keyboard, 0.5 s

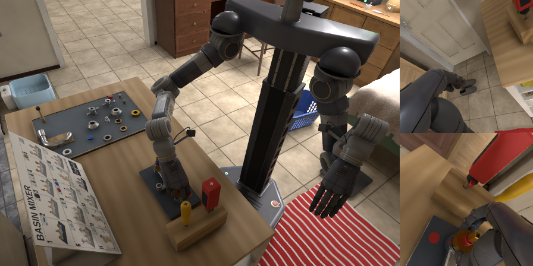R -36 785 519, 0 100 1, 49 1 -87, 32, tips 14 23 124, 24 70 125, 6 71 125, -9 40 60, -21 40 54. L 393 677 441, 0 100 0, 62 0 78, 96, tips 15 12 123, 21 -106 124, 4 -106 125, -13 -107 122, -28 -104 102. Base. Camera 1693, 3 70 72, 100 -4 0

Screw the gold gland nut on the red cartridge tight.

R> e53 x15 thumb 2 0 1 ring 0 0 -1 little -1 1 -2
